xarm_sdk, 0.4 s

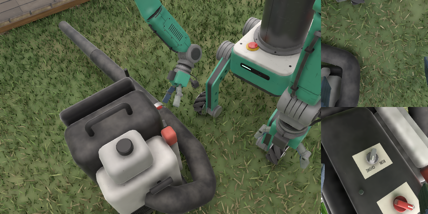R 427 -194 266, 85 22 -49, 19 73 65, 116. L 410 236 405, 0 0 -100, 0 100 0, 116. Base. Camera 807 313 1114, -33 -50 -80, -70 70 -15
right.set_servo_cartesian([427.2, -194.4, 266.2, 126.8, 35.4, 127.7])
right.set_gripper_position(850)
left.set_servo_cartesian([409.9, 235.7, 404.9, 180.0, -0.1, 180.0])
left.set_gripper_position(850)
base.move(0.0, 0.0, 0.0)

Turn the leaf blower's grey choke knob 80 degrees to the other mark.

right.set_servo_cartesian([412.0, -198.1, 280.0, 126.5, 35.4, 127.5])
left.set_servo_cartesian([410.0, 235.7, 404.9, 180.0, -0.1, 180.0])
